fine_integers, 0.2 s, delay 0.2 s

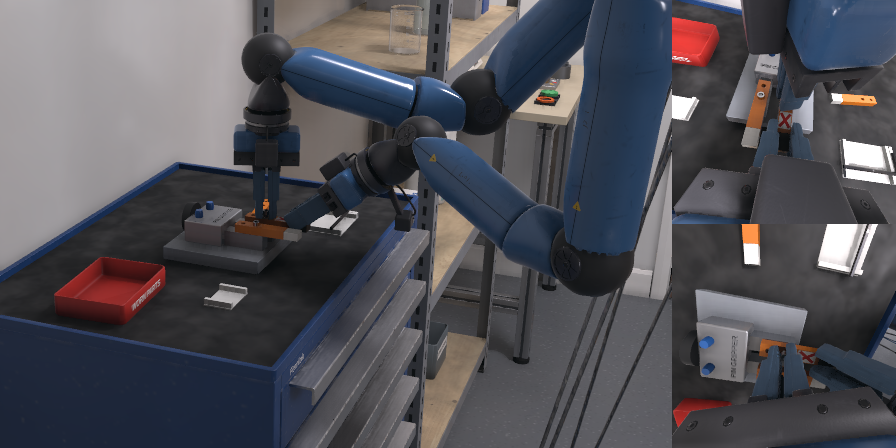R 576 31 71, 0 1 -100, -93 -36 0, 9. L 524 32 64, 79 -1 -62, -1 -100 0, 17. Base. Camera 19 1482 639, 28 -89 -35, -95 -31 4
57564,3098,7073,-25829,17814,100,880,52380,3167,6371,28187,-95,13746,1709,0,0,0

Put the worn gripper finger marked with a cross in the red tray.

57586,3102,7246,-30859,5841,124,0,52398,3169,6360,28189,-95,13730,26,8,3,1
